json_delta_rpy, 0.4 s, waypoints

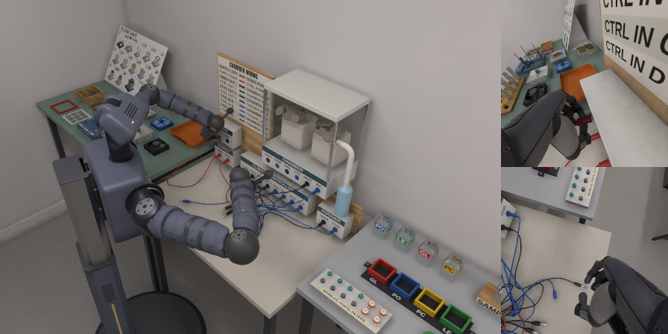R 412 -201 1031, 18 60 -78, 0 -79 -61, 9, tips 18 30 106, 18 64 108, 7 43 74, -10 40 66, -22 39 60. L 568 414 948, 35 11 -93, 29 -96 0, 0, tips 15 -36 105, 19 -57 107, 6 -45 63, -11 -43 55, -22 -42 50. Base. Camera -143 -1208 2133, 39 69 -61, 88 -48 1

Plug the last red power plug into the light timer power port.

{"right": {"position": {"x": 2.4, "y": -0.2, "z": -1.3}, "rotation": {"roll": 0.0, "pitch": 0.2, "yaw": 0.0}, "grip": 0.10, "thumb": {"thumb_x": -0.1, "thumb_y": 0.5, "thumb_z": 0.1}, "index": {"index_x": -0.3, "index_y": -0.1, "index_z": -0.1}, "middle": {"middle_x": 0.0, "middle_y": 0.0, "middle_z": 0.1}, "ring": {"ring_x": -0.1, "ring_y": -0.1, "ring_z": 0.0}, "little": {"little_x": 0.5, "little_y": 0.5, "little_z": -0.4}}, "left": {"position": {"x": 9.5, "y": 2.1, "z": 0.3}, "rotation": {"roll": -0.1, "pitch": 0.1, "yaw": -0.3}, "thumb": {"thumb_x": 6.4, "thumb_y": -25.2, "thumb_z": -17.5}, "index": {"index_x": 6.2, "index_y": 23.6, "index_z": -17.5}, "middle": {"middle_x": 0.0, "middle_y": 0.0, "middle_z": 0.1}, "ring": {"ring_x": -0.2, "ring_y": -0.3, "ring_z": -0.1}, "little": {"little_x": 0.4, "little_y": 0.1, "little_z": 0.0}}, "base": {"forward": -0.1, "left": 0.0, "turn_left": 0.0}}
